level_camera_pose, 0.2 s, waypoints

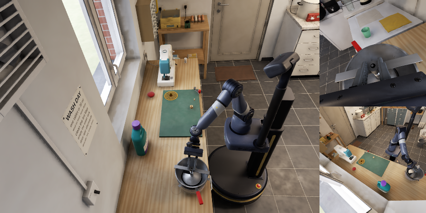R 70 1183 651, -21 57 -80, -97 0 25, 25. Base. Camera 1371, -7 70 71, 99 10 0
R518796413479557420403500525025 B500500500

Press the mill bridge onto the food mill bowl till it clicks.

R517799413479557420403500525000
